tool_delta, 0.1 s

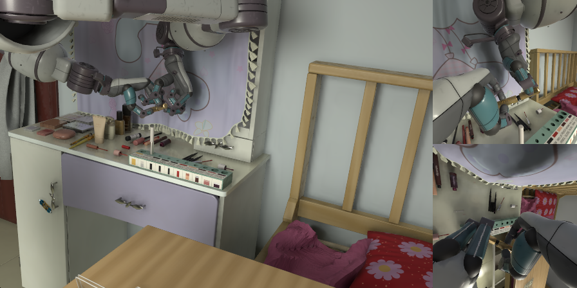R -142 357 1322, -43 64 -64, 81 58 3, 3, tips 24 40 133, 27 72 135, 9 56 78. L -168 387 1393, 67 73 -13, -61 44 -66, 3, tips 25 -41 132, 27 -73 135, 9 -56 79. Base. Camera 551, 3 33 94, 100 -8 0

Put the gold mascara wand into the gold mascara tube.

R500499501500500500497t501507498i501494497m500499501 L501500500500500500497t502493497i501506497m500500500 B500500500
